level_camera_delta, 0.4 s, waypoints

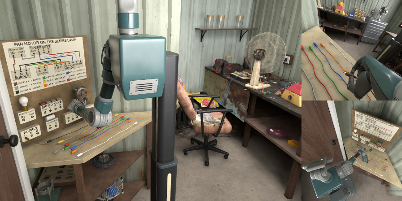R -328 660 1263, 11 93 34, 98 -6 -17, 1, tips 17 34 107, 19 55 109, 6 44 63, -10 42 56, -21 41 52. Base. Camera 1520, 0 35 94, 100 0 0

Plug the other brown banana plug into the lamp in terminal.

R424460482479462504499t502510495i503489493m500500500r500502499l500501499 B500500500
